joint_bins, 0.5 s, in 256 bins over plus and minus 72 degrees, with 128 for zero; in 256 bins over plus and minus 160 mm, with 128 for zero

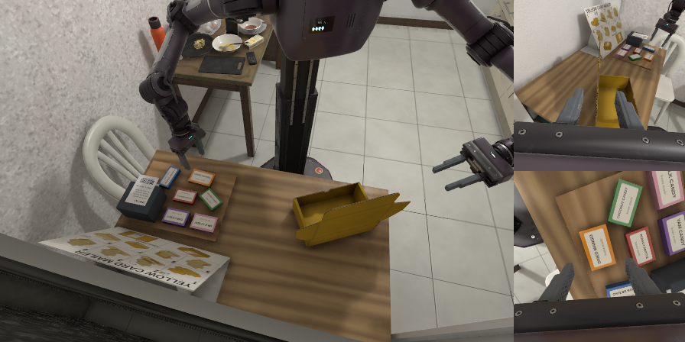R joints -59 32 47 116 -70 -27 9, 194 -457 127, 18 5 -98, 76 -64 11, 72. L joints 40 47 -31 69 -84 32 8, 525 194 301, 5 -93 -37, -100 -5 -1, 44. Torso joints 908. Base. Camera 804 -309 906, -55 6 -83, 18 98 -5

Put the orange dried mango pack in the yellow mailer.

133 129 123 124 129 127 109 166 128 128 128 128 128 128 128 101 128 128 128 128
